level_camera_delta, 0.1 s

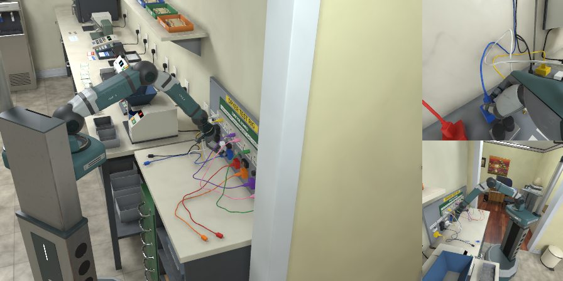R 63 1101 1796, 73 64 -24, -29 60 74, 0, tips 17 37 124, 16 59 125, 7 45 63. Base. Camera 2007, 0 50 87, 100 0 0

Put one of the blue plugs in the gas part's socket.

R513497502499498499499t501527487i505471486m500499500 B500500500
